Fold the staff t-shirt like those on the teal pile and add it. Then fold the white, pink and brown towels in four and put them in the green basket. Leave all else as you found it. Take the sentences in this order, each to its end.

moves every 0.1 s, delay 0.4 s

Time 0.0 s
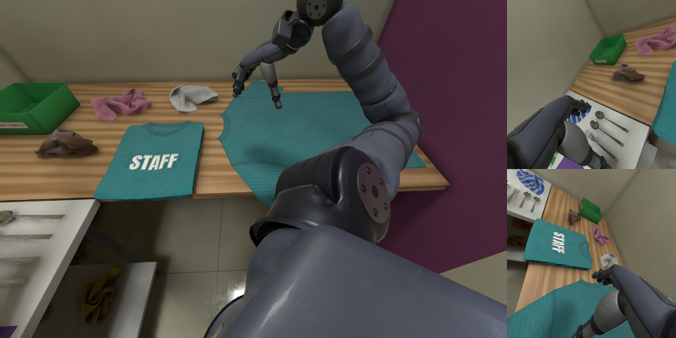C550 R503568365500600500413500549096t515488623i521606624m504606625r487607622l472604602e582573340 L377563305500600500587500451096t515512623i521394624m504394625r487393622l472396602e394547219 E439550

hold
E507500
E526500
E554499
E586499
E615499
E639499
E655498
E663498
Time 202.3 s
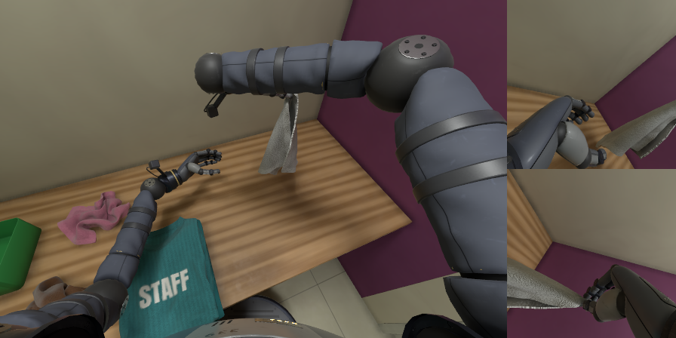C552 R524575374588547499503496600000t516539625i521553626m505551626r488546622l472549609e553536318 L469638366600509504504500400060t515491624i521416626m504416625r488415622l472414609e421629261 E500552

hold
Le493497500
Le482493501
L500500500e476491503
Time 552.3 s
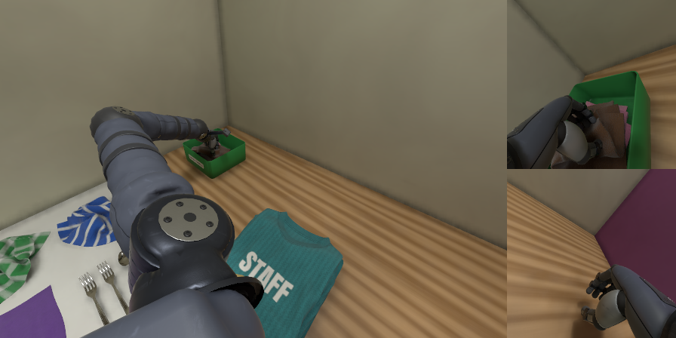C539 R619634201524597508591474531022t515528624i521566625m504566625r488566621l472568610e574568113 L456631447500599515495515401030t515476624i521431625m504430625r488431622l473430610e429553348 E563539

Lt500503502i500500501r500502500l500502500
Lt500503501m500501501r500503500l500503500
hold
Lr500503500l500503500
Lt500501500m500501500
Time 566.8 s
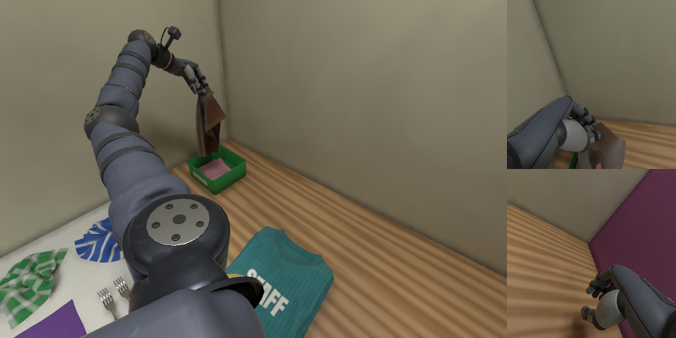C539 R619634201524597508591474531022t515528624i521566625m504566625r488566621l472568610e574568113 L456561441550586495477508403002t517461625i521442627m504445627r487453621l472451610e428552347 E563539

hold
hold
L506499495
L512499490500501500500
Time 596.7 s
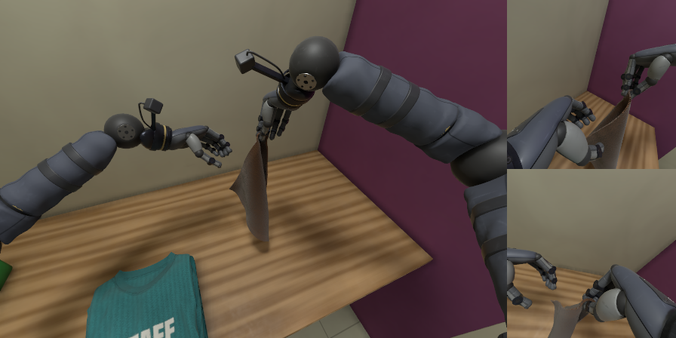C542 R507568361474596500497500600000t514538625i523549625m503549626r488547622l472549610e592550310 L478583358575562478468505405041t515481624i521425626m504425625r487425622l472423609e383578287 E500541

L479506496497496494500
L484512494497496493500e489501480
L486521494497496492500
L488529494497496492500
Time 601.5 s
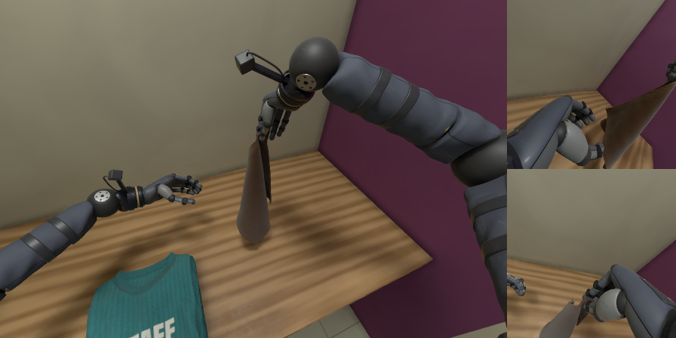C542 R507568361474596500497500600000t514538625i523549625m503549626r488547622l472549610e592550310 L457615353593534487487499401041t515481624i521426626m504425625r487425622l472423609e376595262 E500541

hold
hold
hold
R500500499500498500500 L502501500t500498500i500502500m500501500r500503500l500503500
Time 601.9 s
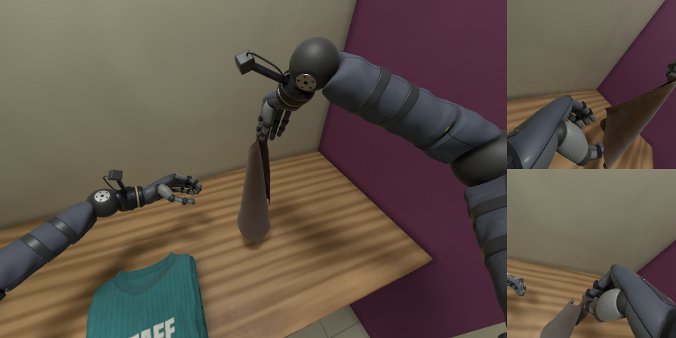C542 R507568361474596500497500600000t514538625i523549625m503549626r488547622l472549610e592550310 L457615353593534487487499401041t515481624i521426626m504425625r487425622l472423609e376595262 E500541

R500500498500496500500 L503502501500501499500t501493499i500505499m500502499
R501500498500494500500 L505502502500502499500t500498500i500502500m500501500
R501500498500493500500 L505502502500502499500t501493499i500504499m500503499
R501500498500492500500 L506502502500502498500t500501500i500500501m500502500
R501500498500492500500 L506502502500502498500t500496500i500503500m500501500
R501500497500491500500 L506502503500502499500t499503501i500499501m500500501
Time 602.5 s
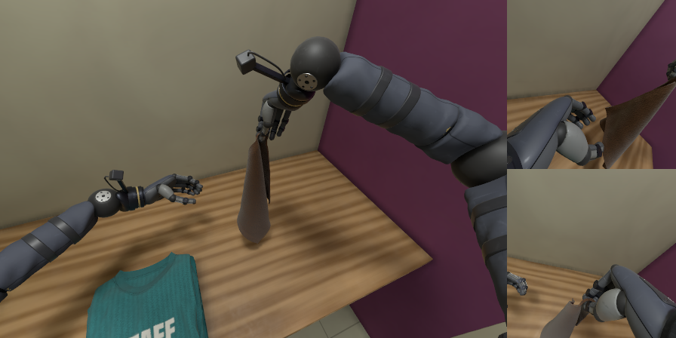C542 R507568360474596499493500600000t514538625i523549625m503549626r488547622l472549610e593550310 L457615353593533486486500401035t515478624i521429625m504427625r487428622l472426609e377596263 E500541

R501500497500491500500 L507502503500502499500i500499500
R501500497500490500500 L507503503499502498500
R501500496500489500500 L508504503499503498500t500501500e506504508
R501500496500489500500 L508503503500503498500e507503509
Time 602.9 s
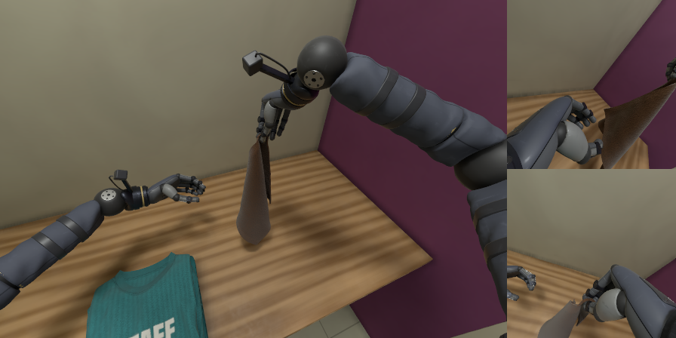C542 R507568359474597495481500598000t514538625i523549625m503549626r488547622l472549610e595552309 L460616354594531483483500402031t515475624i521430626m504428625r487428621l472426609e379598265 E500541

R501500496500489500500 L508503504500503498500
R501499496500488500500 L509503504499503498500
R502499496500488500500 L509504504499503498500
R502500496500488500500 L508504504500502498500
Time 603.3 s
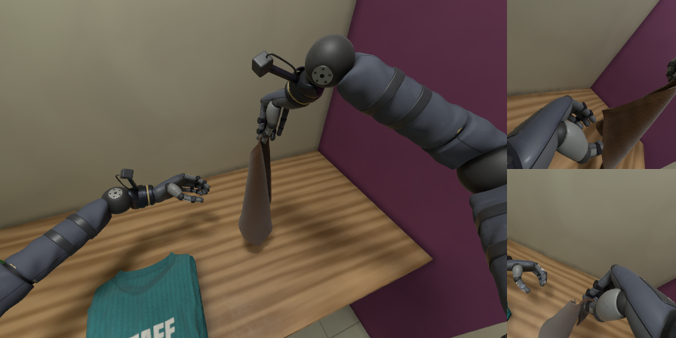C542 R507568357475597492466499594000t514538625i523549625m503549626r488547622l472549610e596553309 L463617355594529480479499402034t515478624i521429626m504428626r487428621l472426609e382600269 E500541

R501500496500488500500 L508503503500502498500
R500500496500488500500 L508503504500503498500
R500499496500488500500 L509503503500503498500
R501500497500489500500 L508503504499502498500
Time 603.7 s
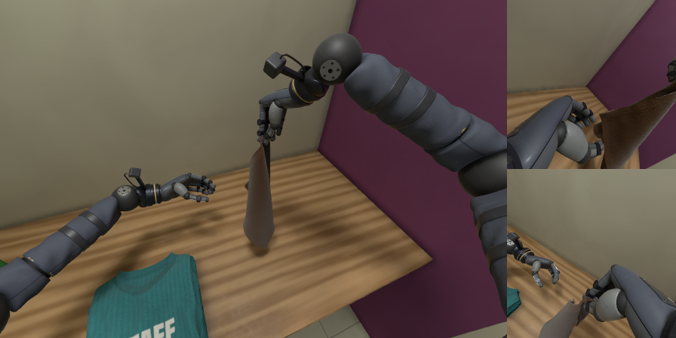C542 R508568356477597488450499587000t514538625i523549625m503549626r488547622l472549610e597555308 L467618357594525475475499403034t515478624i521429626m504428626r487428621l472426609e386603272 E500541

R501500496500490500500 L508503503499503498500
R501500496500490500500 L507503503
R501500497500490500500 L507503503500502499500
R501500497500491500500 L506503503500502498500
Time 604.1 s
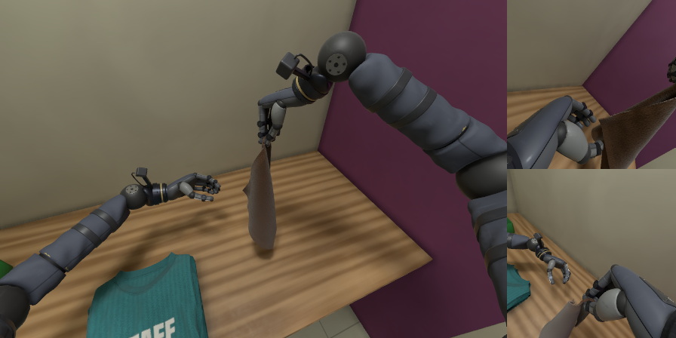C542 R508567354480597484436499577000t514538625i523549625m503549626r488547622l472549610e597557308 L470619358593522472471500404034t515478624i521429626m504428626r487428621l472426609e390606275 E500541

R501500497500491500500 L507503503500502498500
R500500497500492500500 L506502502500502499500
R500500497500493500500e499497501 L505502502499502499500
R500500498500494500500 L504502502
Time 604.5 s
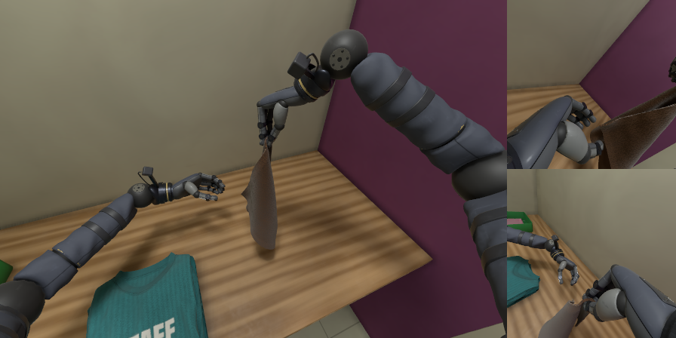C542 R509567353483597481425499566000t514538625i523549625m503549626r488547622l472549610e596558309 L473620360593520468467500405034t515478624i521429626m504428626r487428621l472426609e394607278 E500541

R501499498500495500500 L503502501500501499500
L502501500
hold
hold
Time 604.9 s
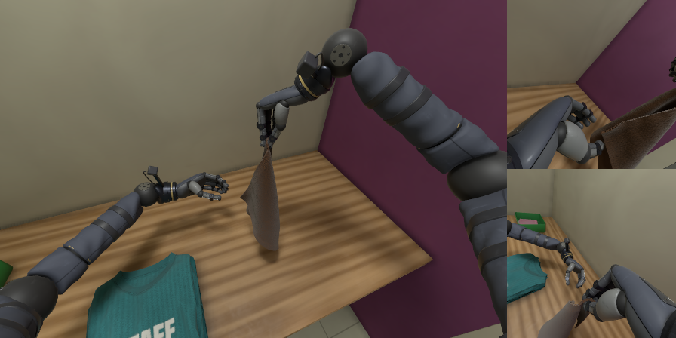C542 R509567351485597480418499557000t514538625i523549625m503549626r488547622l472549610e596557309 L476621361592518465465500406034t515478624i521429626m504428626r487428621l472426609e397608280 E500541

hold
hold
hold
hold
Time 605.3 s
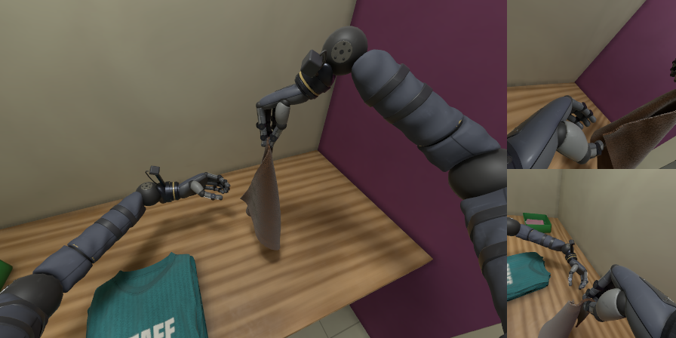C542 R509567351486597479416499554000t514538625i523549625m503549626r488547622l472549610e595557309 L476621361592517465464501407034t515478624i521429626m504428626r487428621l472426609e398608280 E500541

hold
hold
hold
hold
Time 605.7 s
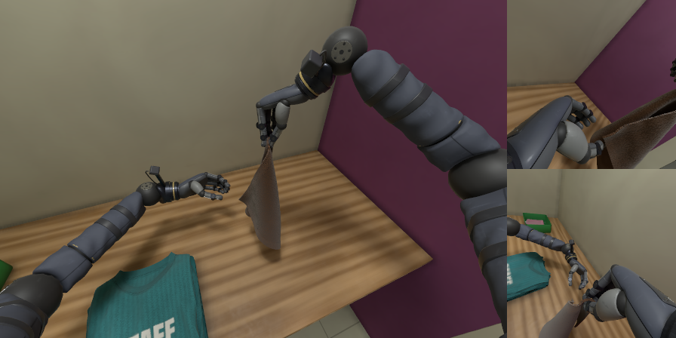C542 R509567351486597479416499555000t514538625i523549625m503549626r488547622l472549610e595557309 L476621361592517465464501407034t515478624i521429626m504428626r487428621l472426609e397608280 E500541

L504501499
L508502497
L512503495
L514503495
L516503494
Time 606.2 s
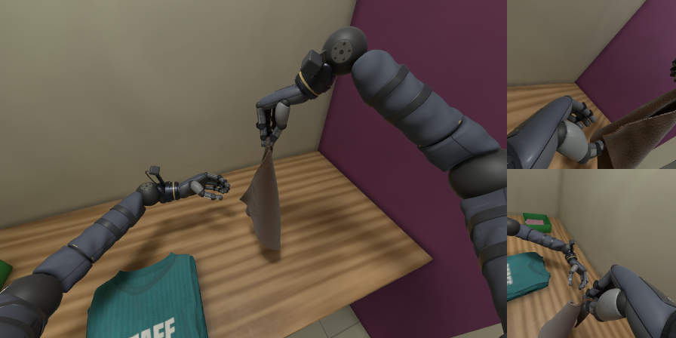C542 R509567351486597479416499555000t514538625i523549625m503549626r488547622l472549610e596557309 L477621361592517465464501407034t515478624i521429626m504428626r487428621l472426609e398608280 E500541

L517503493
L518504493e503501501
L518504494e503501502
R500501500 L516503495e503502501
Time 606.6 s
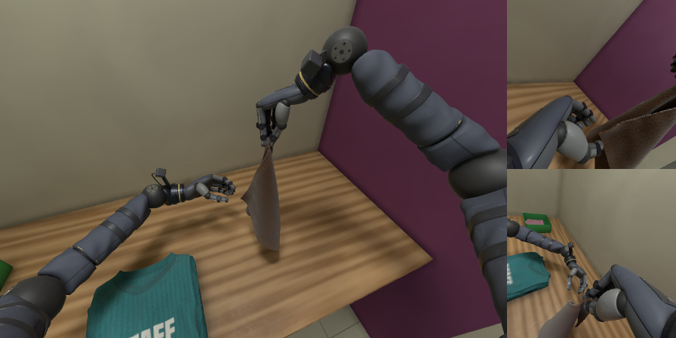C542 R509567351486597479416499555000t514538625i523549625m503549626r488547622l472549610e595557309 L483622359592517465464501407034t515478624i521429626m504428626r487428621l472426609e399610280 E500541

L515503494e504503500
L512502495e503502500
L509502496e503502500
L505501498e502501501
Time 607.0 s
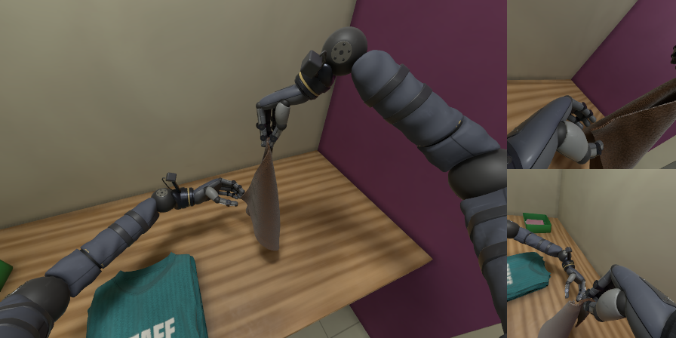C542 R509567351486597479416499555000t514538625i523549625m503549626r488547622l472549610e595557309 L490624356592517465464501407034t515478624i521429626m504428626r487428621l472426609e400611280 E500541

L502501499e501501501
L500500500499500500500e500500501
L500500500
hold
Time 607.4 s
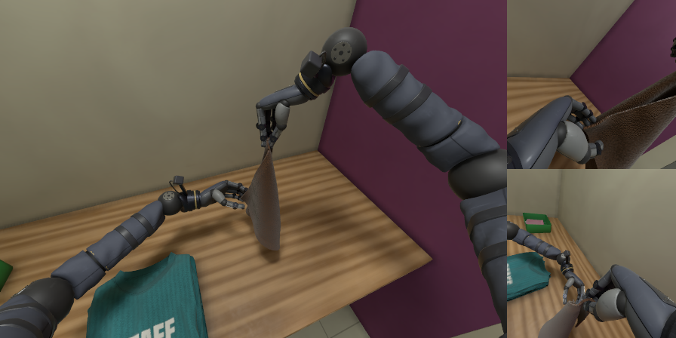C542 R509567351486597479416499555000t514538625i523549625m503549626r488547622l472549610e595557309 L494624354592517465464501407034t515478624i521429626m504428626r487428621l472426609e401612280 E500541

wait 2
Lt500497500i500504500m500503500r500502500l500503500
L501501501t500495500i500506500m500506500r500505500l500505500
L501501502i500506500l500505500
Lt500496500i500506500m500506500r500505500l500505500
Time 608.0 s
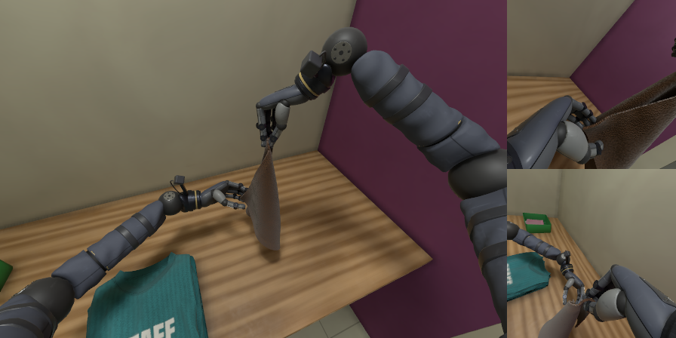C542 R509567351486597479416499555000t514538625i523549625m503549626r488547622l472549610e595557309 L494624354592517465464500407034t515478624i521429626m504428626r487428621l472426609e401612280 E500541

L500500501t500496500i500506500m500506500r500505500l500505500
Lt500496500i500506500m500506500r500505500l500505500
Lt500496500i500506500m500506500r500505500l500505500
Lt500496500i500506500m500506500r500505500l500505500
Lt500496500i500507499m500506499r500505500l500505500
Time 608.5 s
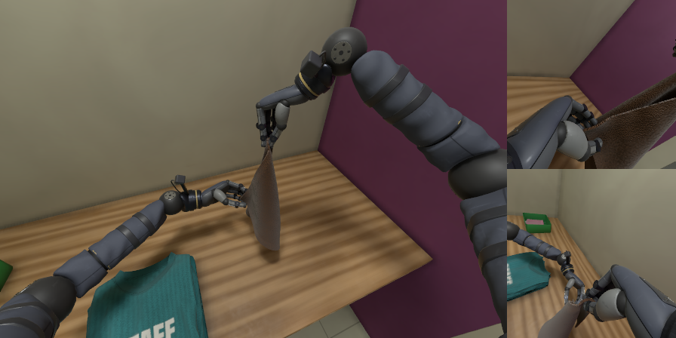C542 R509567351486597479416499555000t514538625i523549625m503549626r488547622l472549610e595557309 L494624355592517464464500407023t515473624i521436626m504434626r487433621l472431609e402612281 E500541

Lt500495500i500507499m500506499r500505500l500505500
Lt500495500i500506500m500506500r500505500l500505500
Lt500495500i500504500m500505500r500505500l500505500
Lt500494500i500505499m500505500r500505500l500505500
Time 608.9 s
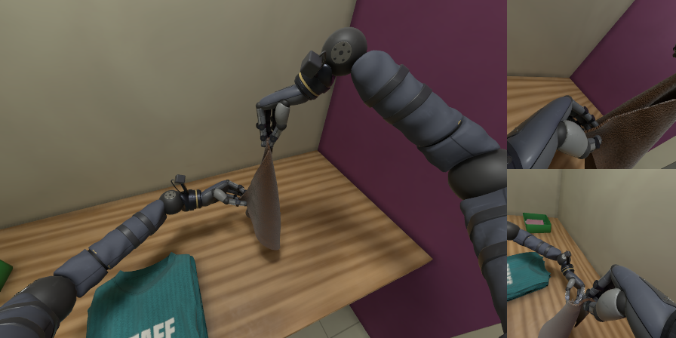C542 R509567351486597479416499555000t514538625i523549625m503549626r488547622l472549610e595557309 L494624355592517465464500407009t515468624i521444626m504443626r487440622l472439609e402612281 E500541

Lt500493500m500505500r500505500l500505500
Lt500491499r500505500l500505500
Lt500489497i499507498m500503499r500504500
Lt501482494i499511496m501505497
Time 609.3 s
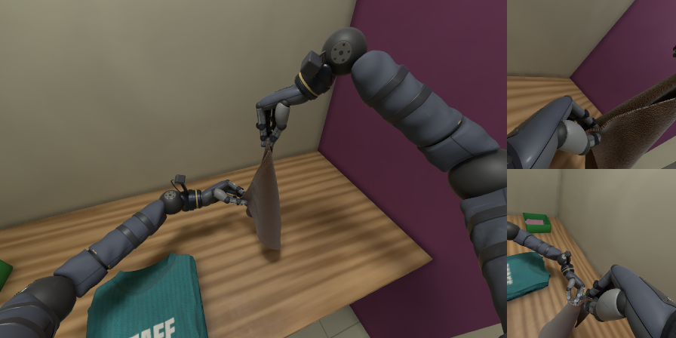C542 R509567351486597479416499555000t514538625i523549625m503549626r488547622l472549610e595557309 L494624355592517465464500407001t515465625i521448626m504450626r487446622l472445609e402612281 E500541

Lt502477491i498514494m501507496
hold
hold
hold
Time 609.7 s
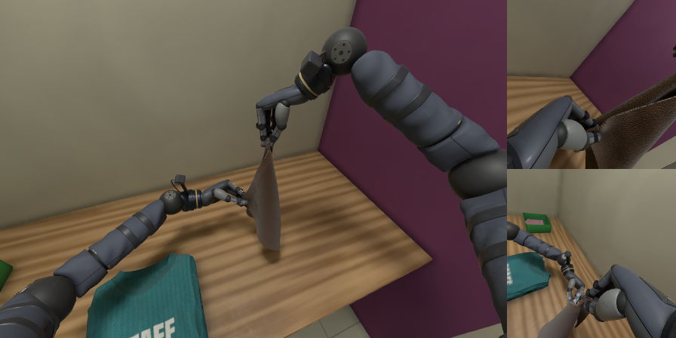C542 R509567351486597479416499555000t514538625i523549625m503549626r488547622l472549610e595557309 L494624355592517465464500407000t515463626i521449626m503451627r487452622l472450609e402612281 E500541

hold
Lm501506497
hold
R504500499500502500500 L499499499501500503500
